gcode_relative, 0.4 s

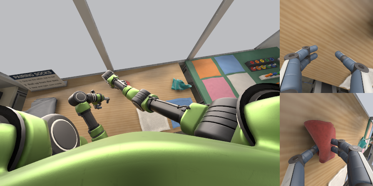R 543 110 844, 23 -61 -76, 27 -71 65, 24, tips 0 -23 146, 12 19 147, -12 19 147. L 339 267 932, 0 0 -100, 46 -89 0, 45, tips 0 32 145, 12 -31 146, -12 -31 146. Base. Head -5 66. Camera 92 -3 1653, 40 -4 -91, -9 -100 0

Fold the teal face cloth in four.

T1 G91 G1 X-4.0 Y12.9 Z3.2 A15.2 B5.5 C0.7 S55.2
T1 M100 (thumb) 0.0 -3.8 -1.0
T1 M100 (index) 0.0 4.2 -0.9
T1 M100 (middle) 0.0 4.1 -1.0
T2 G91 G1 X0.0 Y0.0 Z0.0 A0.0 B0.0 C0.0 S45.9
